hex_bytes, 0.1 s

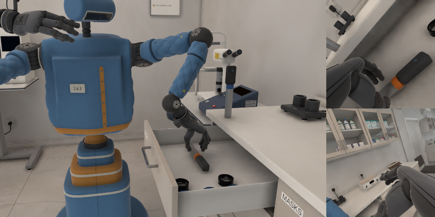R -280 9 822, 77 46 45, 59 -25 -77, 96, tips 17 -13 122, 29 106 123, 6 107 125, -18 107 121. L 133 456 1012, -3 99 14, -98 0 -19, 39, tips 18 -22 123, 26 -76 124, 6 -78 124, -15 -78 121. Camera 498, 0 28 96, 100 0 0

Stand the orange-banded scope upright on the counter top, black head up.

8008008008008008000008008008008008008008008008008008008007FE7FC8208008008009877F78B382080A79A8168007CE816800800800
